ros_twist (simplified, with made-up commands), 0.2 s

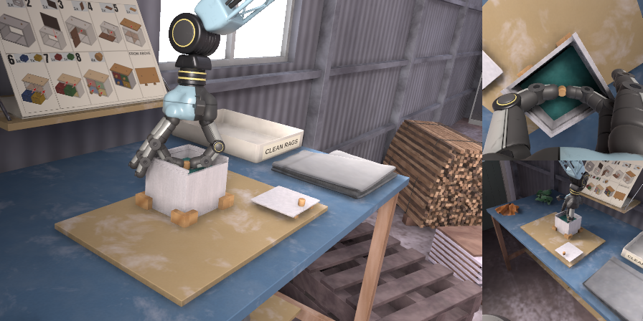R 835 195 902, -12 11 -99, 51 86 3, 9, tips 0 -18 157, 30 97 176, 0 14 159, -30 108 170. Camera 131 775 1246, 65 -69 -33, -70 -70 10

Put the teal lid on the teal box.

twist: {linear: {x: -0.005, y: -0.006, z: -0.006}, angular: {x: 0.00, y: 0.00, z: 0.00}}
gripper: {position: 0.000}
thumb: {thumb_x: 0.000, thumb_y: 0.000, thumb_z: 0.000}
index: {index_x: 0.000, index_y: 0.000, index_z: 0.000}
middle: {middle_x: 0.000, middle_y: 0.000, middle_z: 0.000}
ring: {ring_x: 0.000, ring_y: 0.000, ring_z: 0.000}
